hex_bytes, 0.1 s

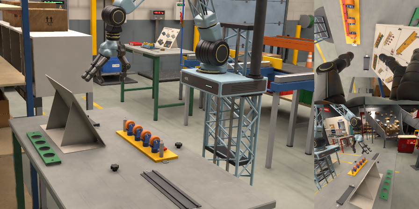R -194 350 1737, -3 100 6, -88 0 -48, 73, tips 0 -49 176, 30 125 157, 0 47 178, -30 120 161. Base. Camera 645, 1 26 97, 100 -3 0

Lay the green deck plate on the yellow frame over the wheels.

7E69587B17FC8108008438008008008008008008008008008007F980C800800800
